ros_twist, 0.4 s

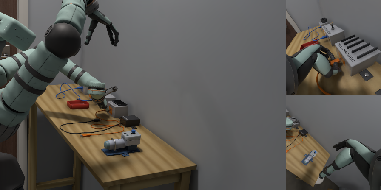R 456 -100 428, 0 0 -100, 100 0 0, 81, tips 13 -10 103, 18 89 104, 3 90 105. L 681 305 24, 50 -2 -86, 1 -100 2, 4, tips 16 -26 91, 16 -47 92, 6 -38 53. Base. Camera -43 -1273 614, 49 83 -27, 87 -48 9

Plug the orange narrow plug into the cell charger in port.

right_twist: {linear: {x: -0.001, y: 0.000, z: 0.000}, angular: {x: 0.00, y: 0.00, z: 0.00}}
right_gripper: {position: 0.081}
right_thumb: {thumb_x: 0.000, thumb_y: 0.000, thumb_z: 0.000}
right_index: {index_x: 0.000, index_y: 0.000, index_z: 0.000}
right_middle: {middle_x: 0.000, middle_y: 0.000, middle_z: 0.000}
left_twist: {linear: {x: 0.011, y: 0.001, z: -0.001}, angular: {x: 0.00, y: 0.00, z: 0.00}}
left_gripper: {position: 0.000}
left_thumb: {thumb_x: 0.001, thumb_y: -0.007, thumb_z: -0.005}
left_index: {index_x: 0.002, index_y: 0.005, index_z: -0.005}
left_middle: {middle_x: 0.000, middle_y: 0.000, middle_z: 0.000}
cmd_vel: {linear: {x: 0.000, y: 0.000}, angular: {z: 0.000}}
